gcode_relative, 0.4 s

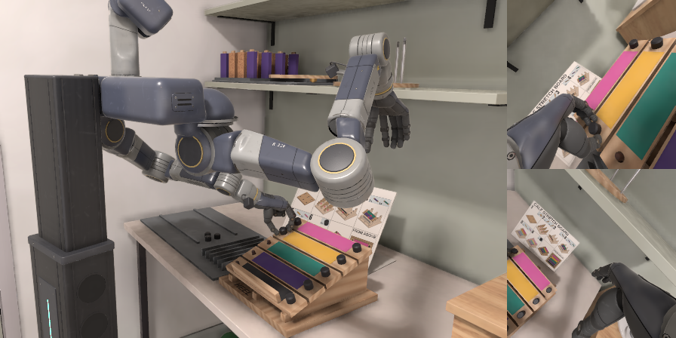R 430 -427 453, 0 0 -100, 100 0 0, 96, tips 15 -12 123, 21 106 124, 4 106 125, -13 107 122, -28 104 102. L 497 -106 145, 33 -9 -94, -76 57 -32, 23, tips 15 -27 124, 23 -65 125, 6 -65 125, -10 -43 56, -22 -42 51. Base. Camera -504 -848 604, 74 64 -21, 66 -75 2

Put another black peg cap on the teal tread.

T2 G91 G1 X-5.2 Y6.0 Z14.9 A0.1 B0.1 C0.5 S31.9
T2 M100 (thumb) -0.1 1.8 0.0
T2 M100 (index) 0.0 -2.8 0.0
T2 M100 (middle) 0.0 -2.7 0.0
T2 M100 (ring) 0.4 1.0 4.6
T2 M100 (little) 0.2 2.0 5.4
